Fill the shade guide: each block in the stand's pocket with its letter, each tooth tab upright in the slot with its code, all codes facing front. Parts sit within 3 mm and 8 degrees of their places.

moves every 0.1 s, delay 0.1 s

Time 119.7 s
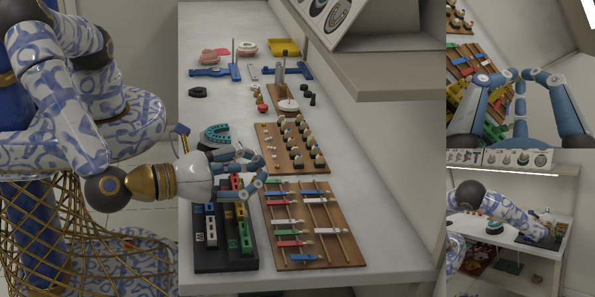C532 R514612418595498530526458413009t500487646i509505645m488507646e413561446

R490504498505508484500
R491506499505509484500
R491508500504510485500
R491509501503510486500
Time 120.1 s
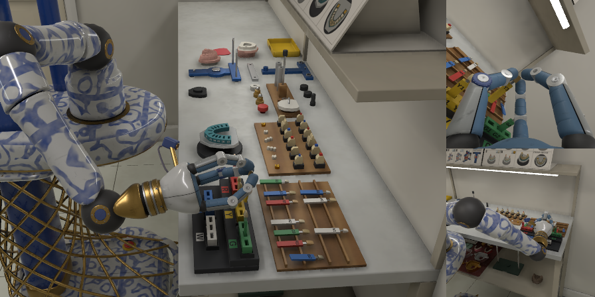C532 R510614417595475516505460408009t500487646i509505645m488507646e405573443

R492511502503509487500
R495510502502507490500
R496508502501505492500
R498505502501503496500t500501500m503499499
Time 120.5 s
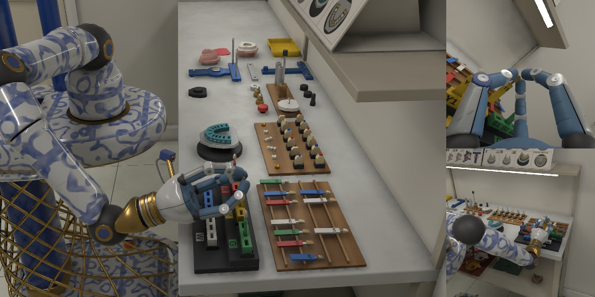C532 R507617417591460505489463408009t500487646i509505645m488507646e401584441

hold
hold
hold
hold
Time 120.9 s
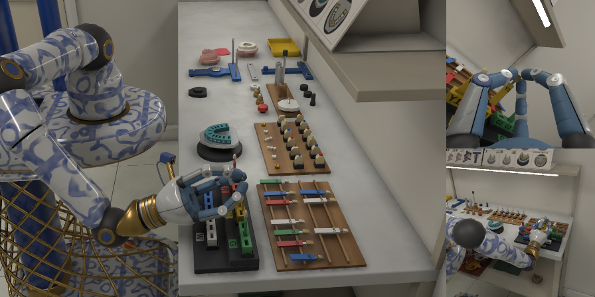C532 R507618417591459504487464408008t500486646i509505645m489507646e401585441

hold
R500499500
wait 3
R500501500502500500500
R500502500503500501500
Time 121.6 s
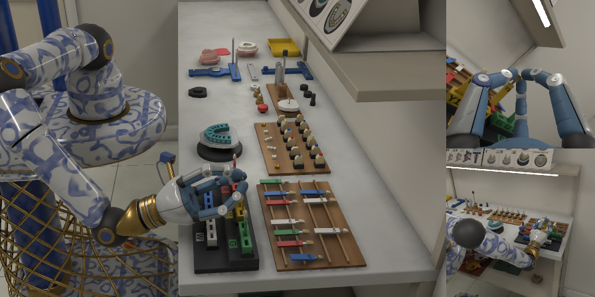C532 R507618417591459503487465407008t500486646i509505645m489507646e401585441

R500503500504500502500t500502499m501497499
R500503500504500502500
R500503500
R500502500
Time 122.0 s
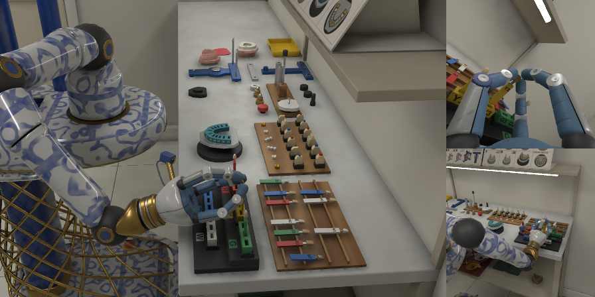C532 R507619417592461501488469406008t500487646i509505645m489507646e400584441

R500502500
R500502500
R500503500
R500503501
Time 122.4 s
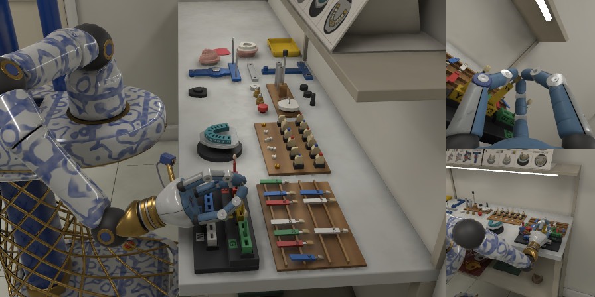C532 R507620417592461501488469406008t500487646i509505645m489507646e400585441

hold
hold
hold
R500504500t500501499m501499499
R500508500t500501500m501500500
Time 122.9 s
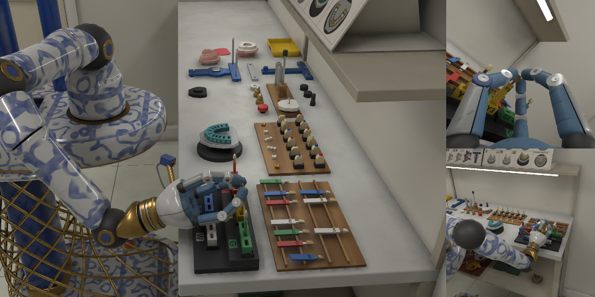C532 R507621417592461501488469406008t500487646i509505645m489507646e401586441

R500507499t500499500i501501500m499500500
R500504499t500498500i502501500m498501500
Rt500497500i503502500m497501500
hold
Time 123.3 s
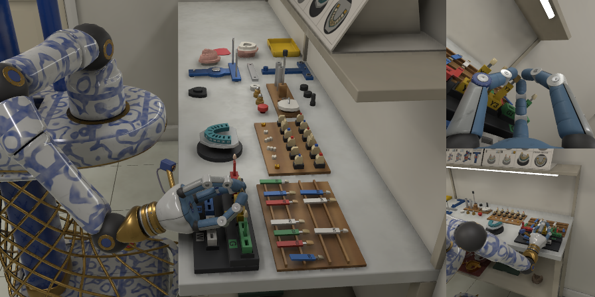C532 R507624417592461501488469406011t500485646i510506645m488508646e401588441

R500500500i502501501
hold
hold
R496500500
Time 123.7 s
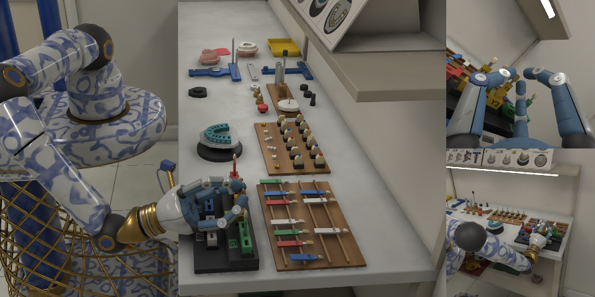C532 R507624417592461501488469406015t500483646i512507646m486509646e401588441

R492499500
R493491500500499503500i501500500
R498482499499498507500t500501500i501501501m501499500e495473505
R506477499497496514500t500503499i497499499m504497498
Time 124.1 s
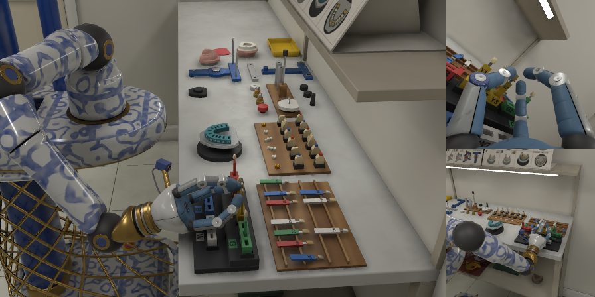C532 R505622417593464502490469406016t500483646i513507646m486509646e399582442

R514478501495494521500t500501500i501501501m501499500
R523483506494494526500
R529490510494494529500
R532497512493495531500
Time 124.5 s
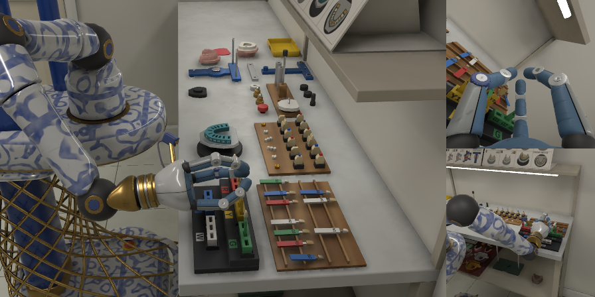C532 R512615418599495511508462408014t500485646i513508647m487507646e408557449

R532503512492497532500
R531509514492500532500
R530516517493502532500
R528524521493504532500
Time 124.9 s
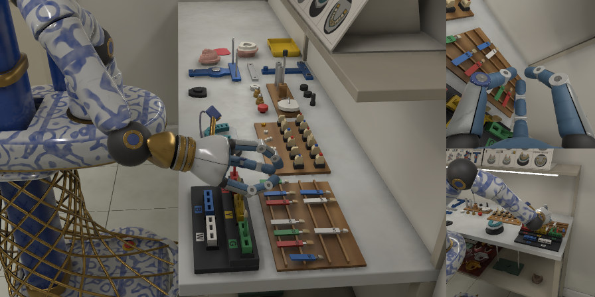C532 R525619424591540513530462412015t500485646i514508647m487507646e426539460

R526530524494505532500
R522531523495505529500
R518529520495505525500
R513523516496505519500
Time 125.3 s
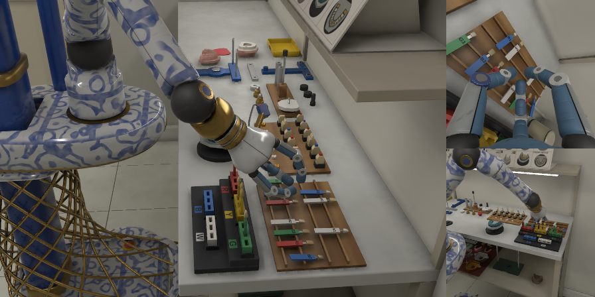C532 R535632433566575504539470413015t500485646i514508647m487507646e448534473

R509518513497504515500
R504511507499502509500
hold
hold
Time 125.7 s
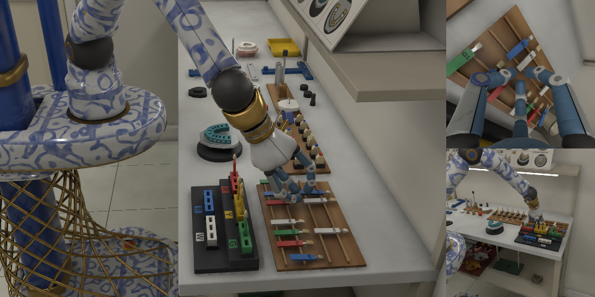C532 R538639437552585499540474412015t500485646i514508647m487507646e458534479

hold
hold
hold
R500503500500500502500
R500505500499501504500
